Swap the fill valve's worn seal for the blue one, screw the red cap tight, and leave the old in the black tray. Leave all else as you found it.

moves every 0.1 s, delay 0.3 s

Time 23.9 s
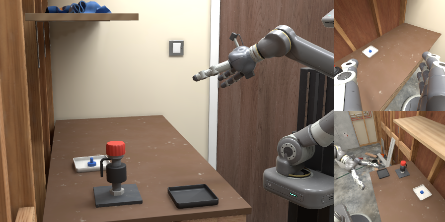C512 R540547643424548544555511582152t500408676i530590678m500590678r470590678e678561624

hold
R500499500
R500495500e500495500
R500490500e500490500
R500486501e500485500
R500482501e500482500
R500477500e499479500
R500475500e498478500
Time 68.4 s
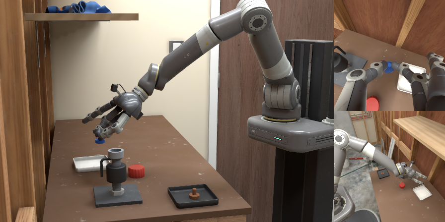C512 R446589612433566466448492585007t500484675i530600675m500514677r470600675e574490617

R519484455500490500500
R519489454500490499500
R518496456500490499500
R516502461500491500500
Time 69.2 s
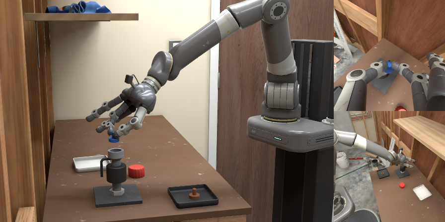C512 R462582575445566449427492568007t500484675i530599675m500514677r470600675e585485618

R500500500
hold
hold
R500501501
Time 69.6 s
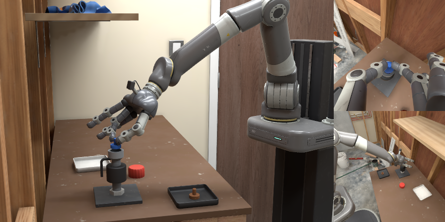C512 R462584575445566449427492568007t500484675i530599675m500514677r470600675e584486617

R501502501
R500504500
R500504500
R500504500
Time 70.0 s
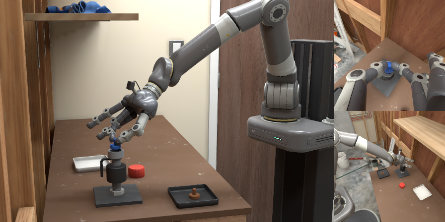C512 R462585575445566449427492568007t500484675i530599675m500514677r470600675e584486617

R500504500
Re500503496
hold
hold
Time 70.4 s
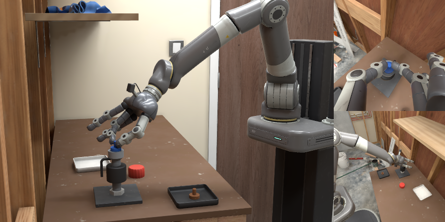C512 R462587574445566449427492568007t500484675i530599675m500514677r470600675e583487616

hold
R500502500
R500504500
R500505500
R500504500t500505498m500493497
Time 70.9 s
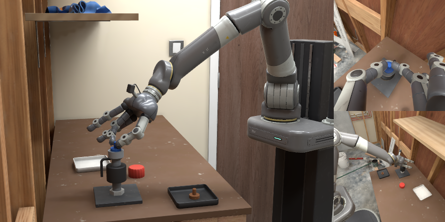C512 R462587575445566449427492568007t500484675i530599675m500514677r470600675e583488615

Rt500502499m500498499
Rt500499500m500501500
R500500501t500498500m500502500
Rt500496500m500503500
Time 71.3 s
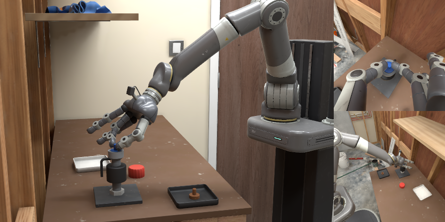C512 R462589574445566449427492568008t500484675i530599675m500515677r470600675e582488614

Rt500495500m500504500
Rt500494500i500512493m500504500r500512493
Rt500494500i500515491r500518488
Rt500494501i500514491m500502500r500517488
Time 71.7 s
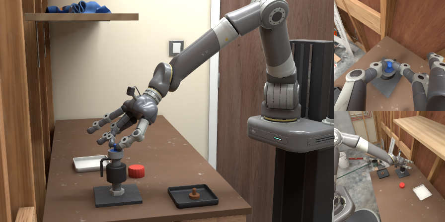C512 R462589575445566449427492568013t500482675i530599675m500518678r470600675e582488614

Rt500495501i500510493r500510492
Rt500499501i500506495r500508494
Rt500501500
R500500500i500507494
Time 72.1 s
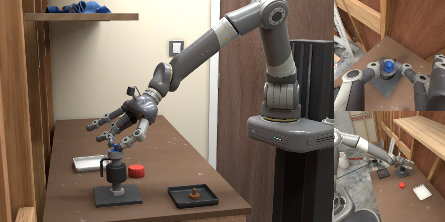C512 R462589575445566449427492568022t500476675i530614666m500521678r470614666e582488614

Ri500507494r500506495
hold
R500498500t500496500m500505500
R501486502502499500500t500487500m500514500
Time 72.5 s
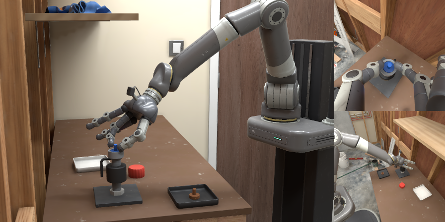C512 R462589575445566449427492568023t500475676i530621660m500521678r470621661e582488614

R501475505505498500500t500479500m500521500
R504478514512494500500t500480500m500520500e513493505
R506488522519491500500e512498497
R506500527523489499500e507502494
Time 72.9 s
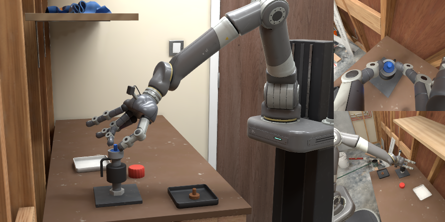C512 R463585575446567449426491567037t500469676i530624657m500529678r470623658e585486618

R506509529523487497500e500506491
R506518531523486495500
R507524531522484494500
R507528532521483492500
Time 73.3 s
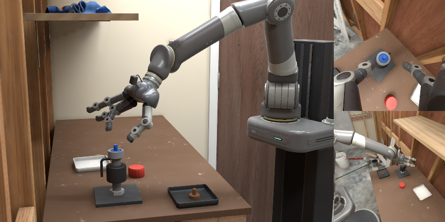C512 R465581585452580463418474551069t500453676i530625657m500545678r470623658e588486616

R506530532519483491500
R506534531517482489500
R507535531515481488500
R506534532513481487500
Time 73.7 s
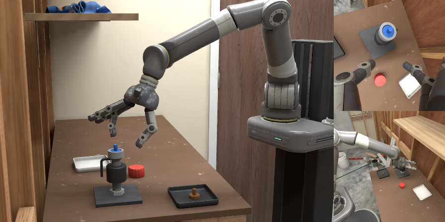C512 R468592599467592480406471520070t500452676i530625657m500546678r470623658e581491612

R506533530511482486500e468520498
R505527524507485488500e472518499
R504520518504489491500
R502510510502494495500
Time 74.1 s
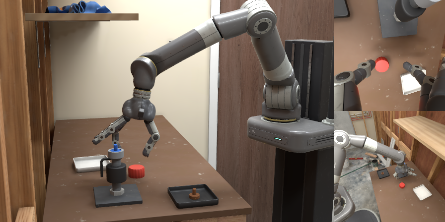C512 R472607614488599495402488487070t500452676i530625657m500546678r470623658e567498611

R501503503
hold
hold
R500508500
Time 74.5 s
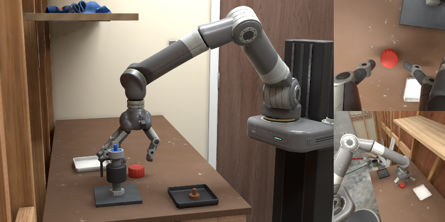C512 R473615620500600500404500472070t500452676i530625657m500546678r470623658e561502612

R500515500
R500518500
R500516500t500504500m500496500
R500515500t500503500r500501499
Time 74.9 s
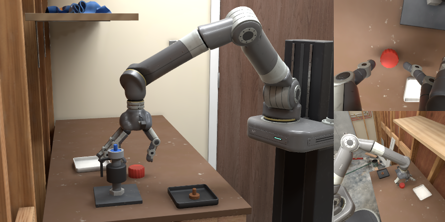C512 R473617620500600500404500473070t500452676i530625657m500546678r470623658e560503611

R500513501t500510499i500497503m500486498r500498502
R500508501t500502500i500499500m500497500r500501499
Rt500509499i500498502m500489499r500499501
Rt500499500i500502498m500504501r500503497
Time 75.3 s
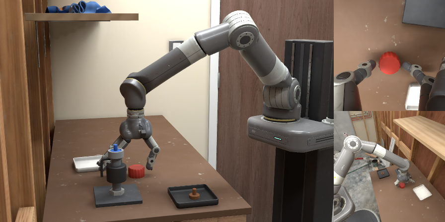C512 R473624620500600500404500473065t500455676i530625657m500543678r470623658e558506610

Rm500501501
Rt500506499i500499501m500490498r500501499
Rt500515497i500497503m500477494r500497502
Rt500521495i500494505m500469490r500494505
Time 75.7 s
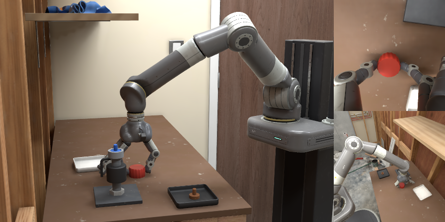C512 R473625620500600500404500473056t500459675i530624658m500538678r470622659e558506610

Ri500491507m500472491r500492506
Rt500521495i500492506m500470491r500494504
Ri500492506r500496503
Ri500492505r500499501
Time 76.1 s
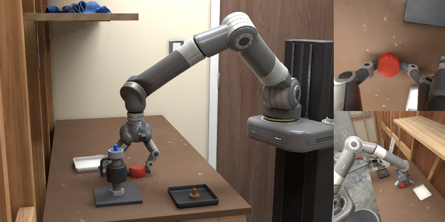C512 R473625620500600500404500473051t500460675i530619662m500535677r470615665e558506610

Ri500493504
R500497500
R500485499500499500500i500495503
R500471498500497500500i500493504r500499500
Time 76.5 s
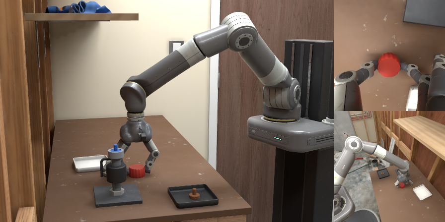C512 R473625620500600500404500473051t500461675i530608670m500535677r470608670e558506610

R499459495500491501500e514482508
R498453492500484502500e515480511
R497450488500480501500i500498501r500495503e514480514
R496451487499479501500r500493504e511481515
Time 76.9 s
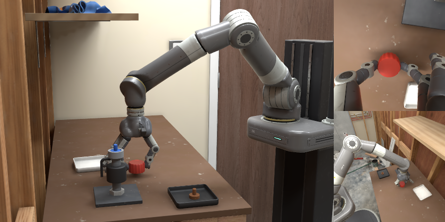C512 R473617619500600500405499469051t500461675i530601674m500535677r470607671e562501613

R496456486499477502500e509484514
R496462484500474502500
R496471483500473503500
R495479483500473503500i500499500r500498501
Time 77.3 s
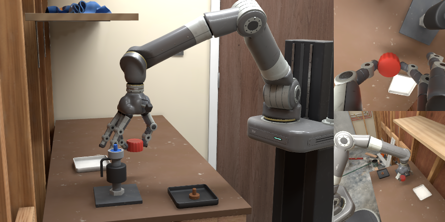C512 R472595614497600498419496442051t500461675i530599675m500535677r470602673e568492619

R496486484500474503500
R496490484501474503500
R495494484501474504500i500497501r500498501
R495497483501473504500
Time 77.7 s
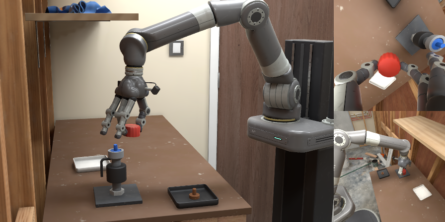C512 R470583606493600495454493412051t500461675i530597675m500535677r470599675e569489624

R496499484501474504500
R496499484501474504500
R496499483501474504500e498501500
R496500483501474505500e498502499
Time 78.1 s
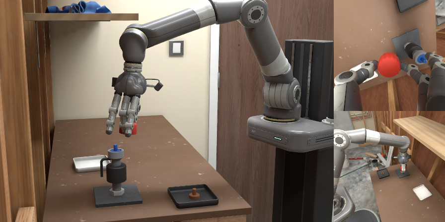C512 R468581599490599494489493401051t500461675i530595676m500535677r470598675e568488626

R496500482502474504500
R496499483502476504500
R495500483502478503500
R495500483503479503500
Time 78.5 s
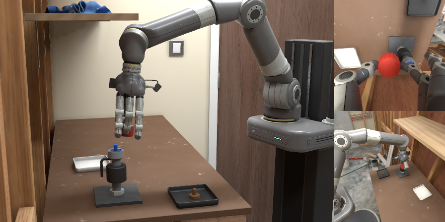C512 R466581591487599492534497406051t500461675i530595676m500535677r470598675e567489626

R495501482503480503500
R496500481502481502500
R495500482502481502500
R495500482503480502500
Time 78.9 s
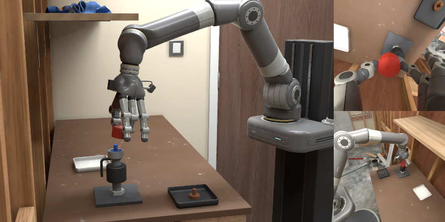C512 R464581584485599491560502420051t500461675i530595676m500535677r470598675e564491625

R496499484502483502500
R497500487501487501500
R498500494501493501500
hold
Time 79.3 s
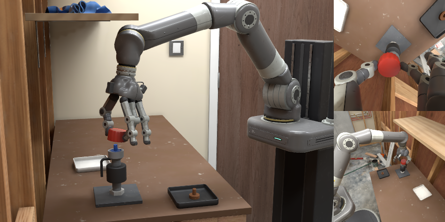C512 R462581576485599491581506441051t500461675i530595676m500535677r470598675e560495623

hold
hold
R499502500501500497500
R499505499503500495500
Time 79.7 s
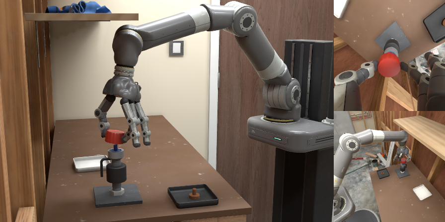C512 R461581573485598491586508449051t500461675i530595676m500535677r470598675e559496623

R499508499504500494500
R500507499504500493500
R500506499504500494500
R499507500503500495500
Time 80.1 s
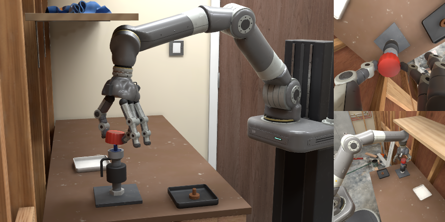C512 R461583573490599494586505449051t500461675i530595676m500535677r470598675e555500620

R499508500502500496500
R500508500501500498500
R500508500501500499500
R501507500
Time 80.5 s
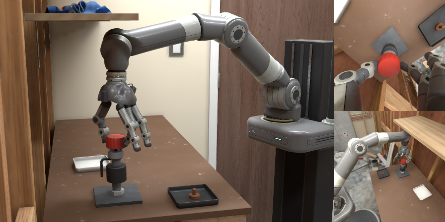C512 R461586573499600499586500449051t500461675i530595676m500535677r470598675e550507618

R500504500
hold
hold
R500501500500514500500e502502494
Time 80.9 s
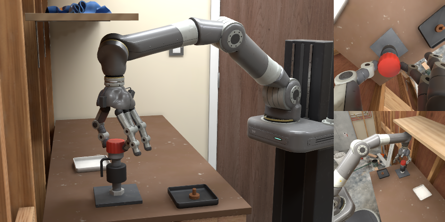C512 R461589573500600500586500449051t500461675i530595676m500535677r470598675e549508617

R500501500500529500500
R500501500500541500500
R499502500500548500500
R499502500500551500500
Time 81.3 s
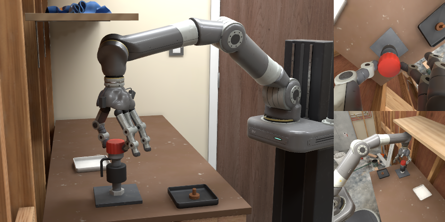C512 R461589573500600500578500437051t500461675i530595676m500535677r470598675e550509616

R500501501500552500500e505505488
R500502501500553500500
R500502501500553500500
R500502501500552500500
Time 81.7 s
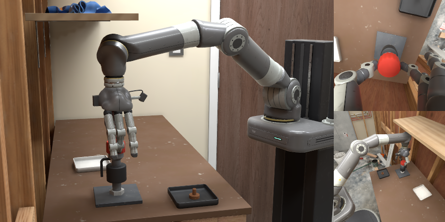C512 R461589573500600500517500401051t500461675i530595676m500535677r470598675e552511612

R500502501500552500500
R500502501500552500500e505509488
R500502501500552500500
R500502501500552500500
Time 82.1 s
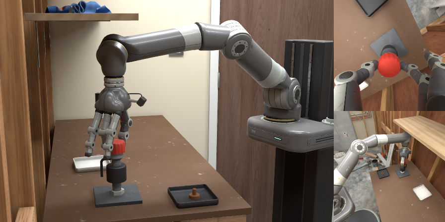C512 R461589573500600500440500420050t500462675i530595676m500535677r470598675e553513607

R500502501499552500500
R501502501500553500500e505511487
R501502501500552500500
R501502501500552500500
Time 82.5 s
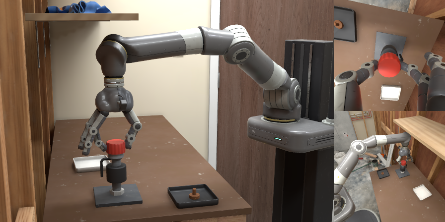C512 R461589573500600500401500487050t500462675i530595676m500535677r470598675e555517603

R501502501500552500500
R501502501500552499500e502515489
R501502501500552500500
R501502500500553500500
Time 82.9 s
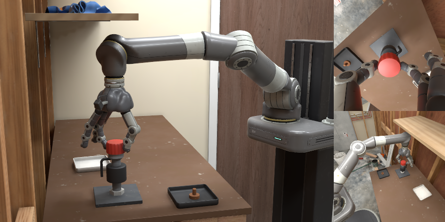C512 R461589573500600500428500569050t500462675i530595676m500535678r470598675e557522598

R501502500500553500500
R501502500500552499500e500518492
R501502500500552500500
R501502500500552500500
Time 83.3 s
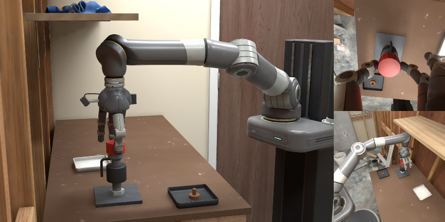C512 R461589573500600500490500600050t500462675i530595676m500535677r470598676e558528594

R501502500499552500500
R501502500499552500500e498519493
R501502499500552499500
R500502499500552499500
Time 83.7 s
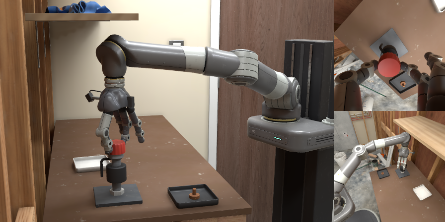C512 R461589573500600500564500577050t500461675i530595676m500535677r470598675e558535591

R500502500500552500500
R500502499500552500500e496521497
R500502499500551500500
R500502500500541500500
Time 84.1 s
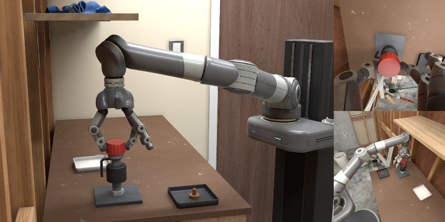C512 R461589573500600500600500507050t500461675i530595676m500535678r470598675e556543589

R500502500499529499500t500516497m500477494
R500502500499515499500t500505499m500492499
R500502500500505500500t500499500m500501500
Rt500498500m500501500
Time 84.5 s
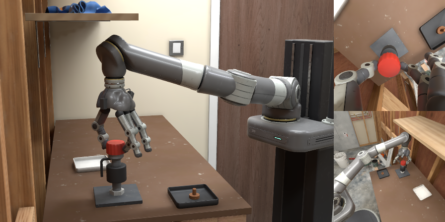C512 R461589573500600500582501443050t500461675i530595676m500535677r470598675e554549589

R500502500500497500500t500499500
R500501500500485500500t500499500m500501500
R500500501500472500500t500496500i500505497m500505500r500505497
R500499501500460500500t500495500i500516491m500506500r500515491
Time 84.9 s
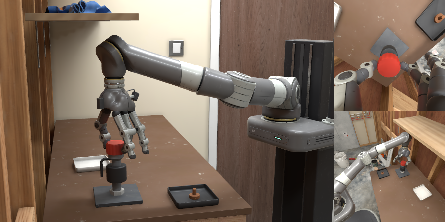C512 R461590573500600500577500436055t500459675i530595676m500537678r470598675e554550589

R500499501500452500500t500495500i500520488r500520487e504486501
R500499500500449500500t500499500i500519488m500502500
R500500500500448500500i500512492r500513490
R500499500500448500500i500509494r500508493
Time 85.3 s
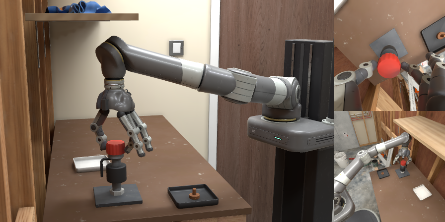C512 R461590573500600500598500479063t500455675i530604671m500541678r470606671e556544589

R500499500500448501500i500507494r500506495e504486502
R500500500500448501500
R501500500500448500500
R500499500500448500500i500505496
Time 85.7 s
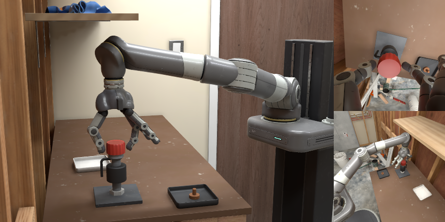C512 R461590573500600500583500556065t500455675i530621660m500542678r470622659e557537591

R500499500500449500500i500505496
R500500500500449500500
R500500500500449501500i500503497e501487506
R500499501500448501500
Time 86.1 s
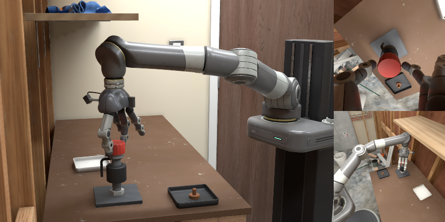C512 R461590573500600500517500598064t500455675i530621661m500542678r470624657e557529594

R501499500500448500500
R500499500500449500500
R499500501500449500500e498490508
R500500500500448500500
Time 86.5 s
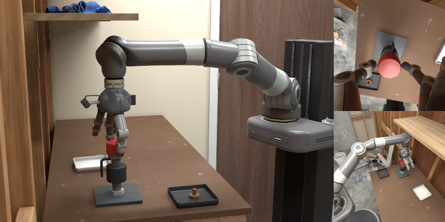C512 R461590573500600500442500581064t500455675i530624657m500542678r470624657e557523598

R501500499500448500500
R500499501500449500500
R500499501500448500500
R500500500500448500500e497493509
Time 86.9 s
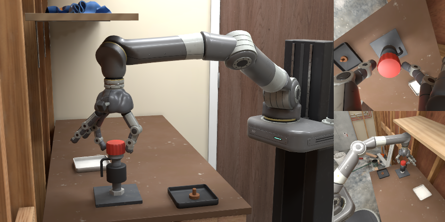C512 R461590573500600500401500515064t500455675i530625657m500542678r470624657e556518602

R500500500500449500500
R500500500500449500500
R500499500500448500500
R500499501500448500500
